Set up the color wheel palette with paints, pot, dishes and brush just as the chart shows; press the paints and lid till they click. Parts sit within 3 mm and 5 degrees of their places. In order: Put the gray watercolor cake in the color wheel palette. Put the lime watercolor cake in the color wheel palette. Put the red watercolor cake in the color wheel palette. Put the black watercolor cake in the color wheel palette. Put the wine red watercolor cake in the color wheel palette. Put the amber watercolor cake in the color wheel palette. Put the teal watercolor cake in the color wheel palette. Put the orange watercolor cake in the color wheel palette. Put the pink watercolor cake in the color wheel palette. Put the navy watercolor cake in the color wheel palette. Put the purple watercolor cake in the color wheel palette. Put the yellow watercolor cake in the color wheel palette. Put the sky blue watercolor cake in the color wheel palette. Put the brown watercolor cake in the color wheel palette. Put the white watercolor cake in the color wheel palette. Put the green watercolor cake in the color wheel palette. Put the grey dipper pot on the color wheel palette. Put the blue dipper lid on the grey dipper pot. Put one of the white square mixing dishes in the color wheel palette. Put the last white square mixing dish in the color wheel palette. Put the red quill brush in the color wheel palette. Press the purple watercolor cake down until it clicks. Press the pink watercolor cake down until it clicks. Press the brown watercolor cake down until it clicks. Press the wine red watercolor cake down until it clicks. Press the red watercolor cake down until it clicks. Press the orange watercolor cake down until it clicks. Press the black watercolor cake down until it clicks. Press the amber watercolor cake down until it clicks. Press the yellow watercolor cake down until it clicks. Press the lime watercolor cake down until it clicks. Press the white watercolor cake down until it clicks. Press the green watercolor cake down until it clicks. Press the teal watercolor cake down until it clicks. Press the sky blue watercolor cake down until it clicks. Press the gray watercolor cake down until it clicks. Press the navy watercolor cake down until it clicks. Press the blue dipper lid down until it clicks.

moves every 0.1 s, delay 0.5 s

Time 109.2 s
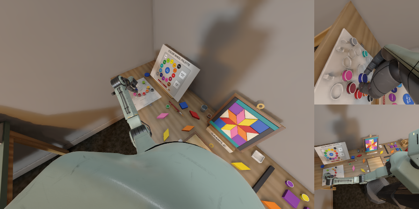C556 R455677413546588511475501597012t520535648i520578650m508553576r487551568e476642305

R499513503
R502506501
R502502500t502512497i502487496
R501500500500500500500t501507499i501492498r500501499
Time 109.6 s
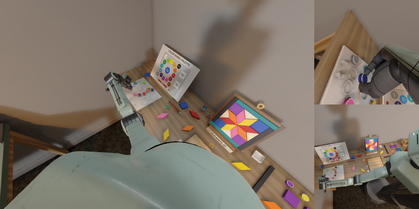C556 R443682422546588512474501597012t520535648i520578650m508553576r487551568e470632313

Rt501505499i501493498
Ri501494499r499500500
R501502500t500503499i500497499r500499501
R501504499t500501500i500501500
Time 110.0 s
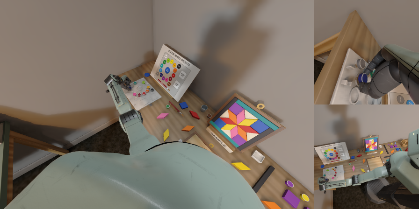C556 R442687424545588512474500597012t520535648i520578650m508553576r487551568e469631313

R501504499t500500499
Rt501500500i500501500
Rt500499500i500501500
Rt500499500i499502500
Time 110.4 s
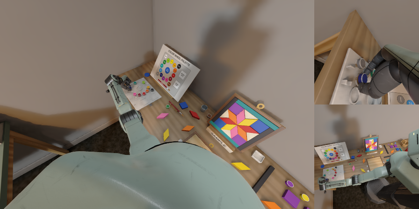C556 R442687424545588512474500597013t520533649i521578650m508553576r486552567e470631313

Rt500495500i499506500m500500501r500500501
R500499500t500491500i499511500m500499506r500498506
R501492500i499512500m500499505r500497508
R502484499t500497500i499512500m500499509r500498508
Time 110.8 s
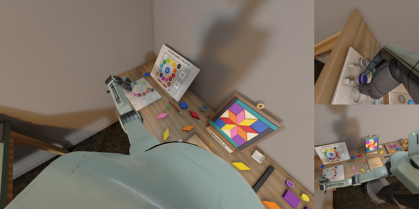C556 R442688424545588512474500597015t520532648i520579650m508554576r486551568e470631313

R510479493500503501500i500502500m500500507r500499506
R519478485499506501500i500497500m500500507
R529483477499509501500r500500502
R536489471499512502500m500500502
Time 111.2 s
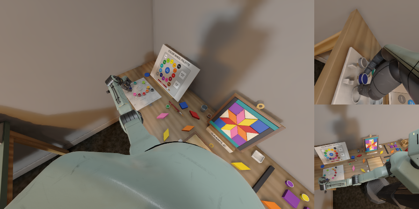C556 R442687423545588512474500597024t520526648i520584650m508553579r487550571e470632313

R542495466499513503500
R547498463499514503500
R550500459499515504500
R551500456499514504500
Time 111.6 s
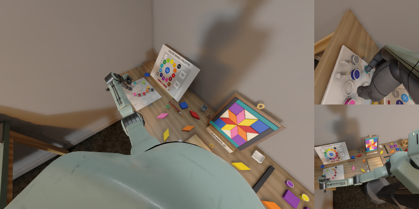C556 R447680420545589510478500598028t520524648i519590650m508552587r487548579e472636310

R550501454499513504500
R550501454499513504500
R549500453499512504500
R549500453499511504500
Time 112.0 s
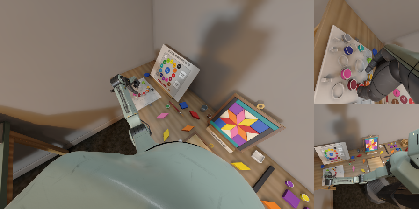C556 R466676403540592502499499600027t520525648i519588650m508552589r487548579e484651296

R549500453500511503500
R549501453500512503500
R549501453499512502500
R550500453499511502500
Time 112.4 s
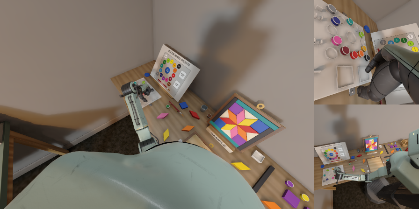C556 R485676385533594496516499599027t520525648i519588650m508552589r487548579e493659285

R551500454500511502500
R551501454501512502500
R550501455500512501500
R549500457500512501500
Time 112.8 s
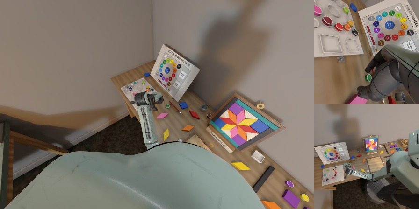C556 R509676362525597492534499594027t520525648i519588650m508552589r487548579e504667264

R548500459500511501500
R545500462500510500500
R543501464501511500500
R541500466501511500500
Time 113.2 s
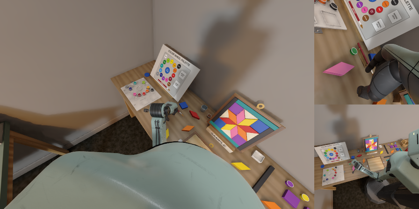C556 R530676341519598490549500587027t520525648i519588650m508552589r487548579e508669246

R540500467500510500500
R540500468500510500500
R540501469501510500500
R540500469501510500500
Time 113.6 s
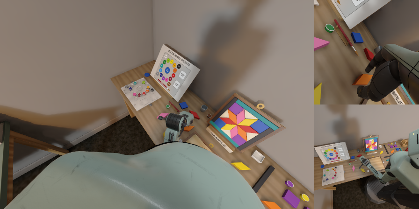C556 R548676325515598488560500580027t520525648i519588650m508552589r487548579e506669238

R541500469500510500500
R542500469500511500500
R543501469501511500500
R546500467501512500500
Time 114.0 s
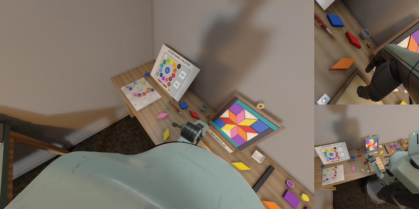C556 R567676309511599488573500568027t520525648i519588650m508552589r487548579e501669235

R549500465501513500500
R553500464501514500500
R556500463501515500500
R557500463501515500500
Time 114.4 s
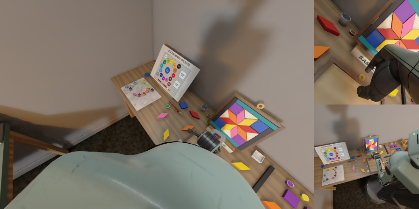C556 R585676295507599489583501556027t520525648i519588650m508552589r487548579e503669240

R558500464501516499500
R559500465501517499500
R559500467501517499500
R560500469501517499500
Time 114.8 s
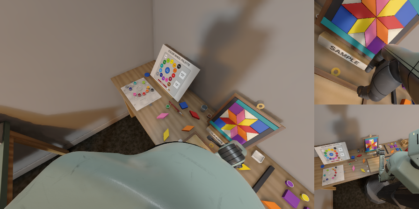C556 R606676280503600491592501539027t520525648i519588650m508552589r487548579e515669246

R560499471501518499500
R560499473501519499500
R561499476502519498500
R559501482502519498500
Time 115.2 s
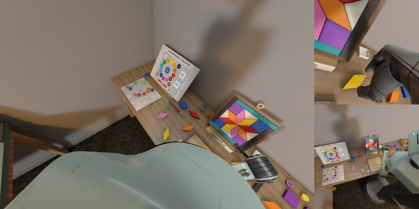C556 R628677266501600493598501519027t520525648i519588650m508552589r487548579e529667247

R556503486502519498500
R549508491501517498500
R539512496501514497500
R526515500500509497500
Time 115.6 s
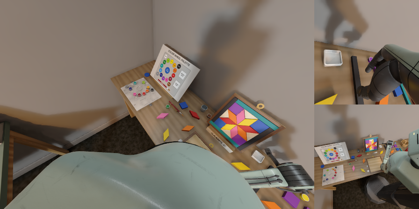C556 R653677253498600495600502493027t520525648i519588650m508552589r487548579e549661247

R513514500500505498500
R504510500
R501504500
hold
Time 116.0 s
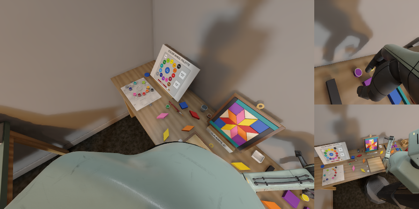C556 R679679247498600500593502464027t520525648i519588650m508552589r487548579e570648248

hold
R500502501t500499500i500501500
R500510500t500503500i500497500
R499517500t500504500i500496500
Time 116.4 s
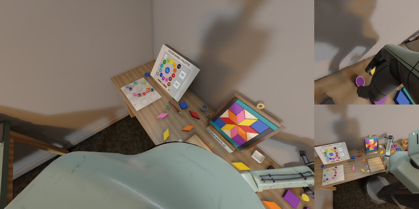C556 R684684246499600500591501458027t520525648i519588650m508552589r487548579e572647248

R499515500
R500509500t499504500i500496500
R500504500i500496500
Rt500503500i501496500
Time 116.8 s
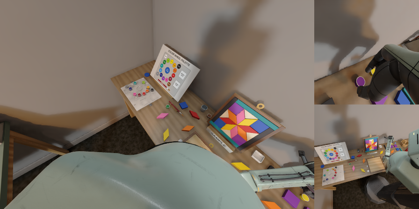C556 R685685247500600500591500458027t520524648i520589650m508552589r487548579e572647249

Rt500503500i500495500
Rt500504500i500495500
Rt500504500i500495500
Rt500504500i501494500
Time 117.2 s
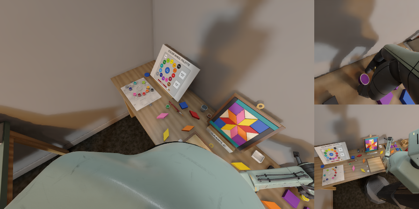C556 R684691247500600500591500458021t520529648i520585650m508552589r487548579e571648248

R499500500t500501500i501494500
R499493501t500504499i501494498
R498484501500499500500t501510497i501489496m500500497r500500497
R490475501500496500500t502516495i502486495m500500496r500500496
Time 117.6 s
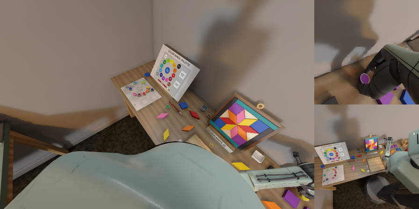C556 R685690247500600500591500458015t519533649i520581650m508552589r487548579e571648248

R479472501500493501500
R467477503500490501500m500500496r500500497
R459483506500487500500m500500496r500500497
R450491510500484500500m500500496r500500497
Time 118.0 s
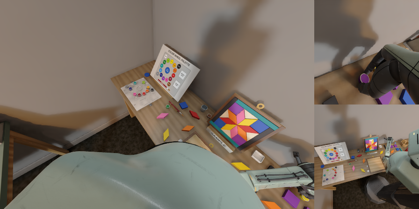C556 R684690247500600500591500458013t519533649i521578651m508552589r487548579e570648249

R443497514500482501500t501514497m500500496r500501497
R439500518500481502500m500500496r500501497
R439500521500481502500
R440501525500482501500m500501497r500501497
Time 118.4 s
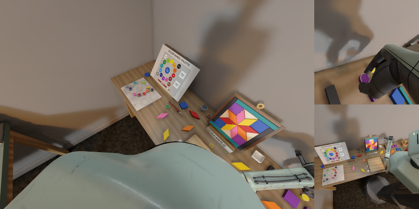C556 R676679248500600500594500467011t520535648i521578650m508552585r487548575e565652248

R440501528501483501500
R441500531501484502500
R442500533500485502500m500501499r500502499
R443501535500487502500
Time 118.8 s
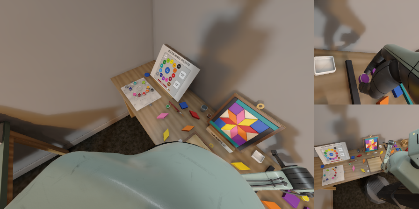C556 R649676255501600500600499496012t520534648i521578650m508552579r486549571e541664246

R444501537501488502500
R446501539501488501500
R448501539501489501500
R451500537501491501500
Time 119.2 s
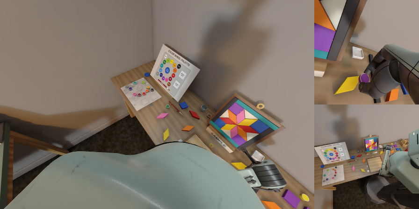C556 R626676266501600500598499518012t520534648i521578650m508553576r486550568e526668246

R455500535501492501500
R458500534501493502500
R460501533501494502500
R462501532501494501500
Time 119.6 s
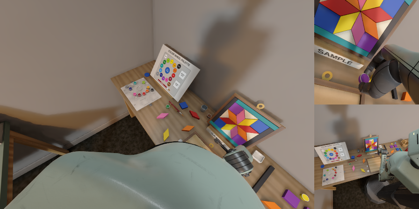C556 R602676282501600499593499536013t520534648i521578650m508554576r486552568e509669244

R464500532501494501500
R465500532501495501500
R465500532500496501500
R465500532500496501500
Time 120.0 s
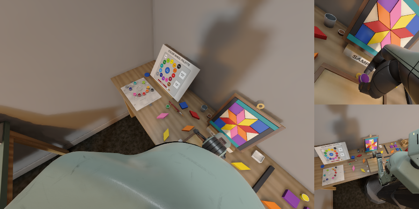C556 R579676300501600500588500548013t520534648i521578650m508554576r486552568e500669237

R464500533501496501500
R463501533501496501500t502515496i502487497
R461500535501497501500
R458500538500497501500
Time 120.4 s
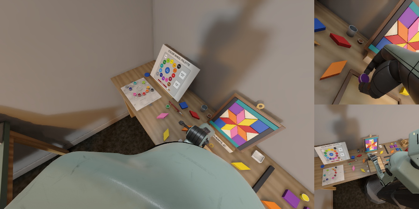C556 R563676313501600500584500554013t520534648i521578650m508554576r486552568e503669235

R456500541500496501500
R453500544
R451500545500497501500
R450499545501497501500
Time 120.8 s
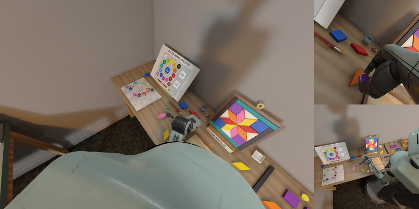C556 R548676328501600500581499559012t520535648i521578650m508554576r486552568e507669240

R450500545501498501500
R450500545500498501500
R450499545500498501500
R450499544501498501500
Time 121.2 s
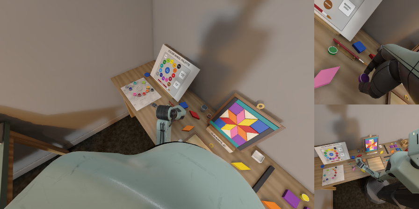C556 R528676346501600499578499562012t520535648i521578650m508554576r486552568e507669256

R450500544501498501500
R450500544
R449499543501498501500
R450499541
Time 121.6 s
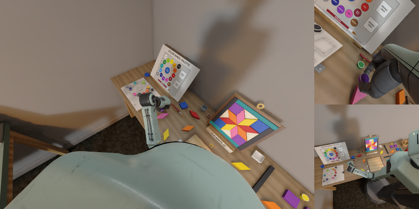C556 R506676366501600499576500565012t520535648i521578650m508554576r486552568e500664275

R452499540501498501500
R455500537501498501500
R458501533501498501500
R462504529501498501500
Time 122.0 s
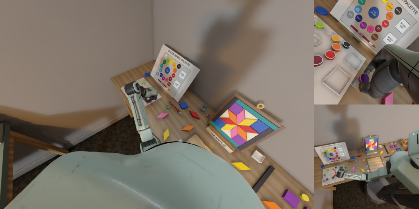C556 R486677383501600499575500566012t520535648i521578650m508554576r486552568e492658288

R466508526501498501500
R472513522501498501500
R481519515501498501500
R490520508
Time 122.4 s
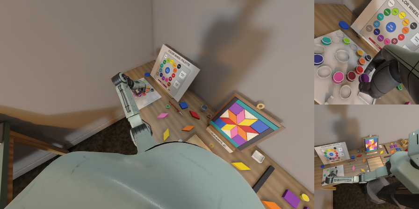C556 R463677402501600499573500568012t520535648i521578650m508554576r486552568e477642306

R497514503
R501507501
hold
hold
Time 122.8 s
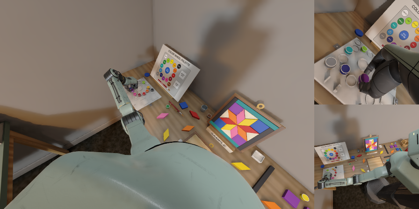C556 R450680412501600499572500570012t520535648i521578650m508554576r486552568e471632313

hold
R500503500t501508498i501492498
R499505499t500501500i500499500
R499504499t500499500i500501500
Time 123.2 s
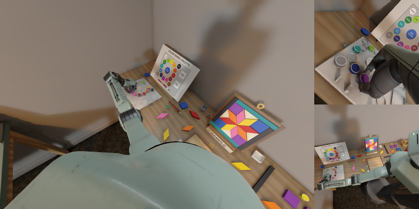C556 R447686414500600499571500570012t520535648i521578650m508554576r486552568e469630314

hold
Rt500499500i500501500
Ri500501500
Rt500496500i499505500
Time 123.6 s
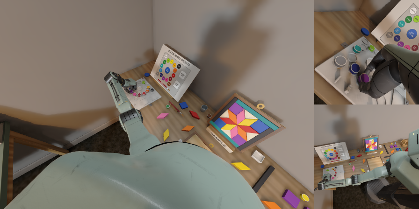C556 R447687414500600500571500571012t520535648i521579650m508554576r486552568e469630314

R500498499t500491500i499508500m500499506r500498505
R500490499t500492500i499506500m500499507r500499506
R503482497t500495500m500500507r500499506
R511478491501499500500m500500507r500499506
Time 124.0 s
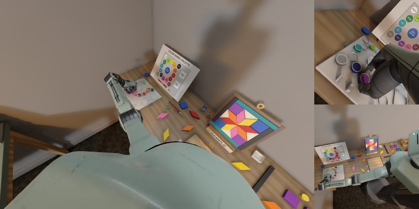C556 R447688414500600500571500571015t520533649i520580650m508554576r486552568e469630314

R518479484m500500503r500498505
R525485479500498501500m500500503r500498505
R530492476m500500503
R533496473500499500500m500499504
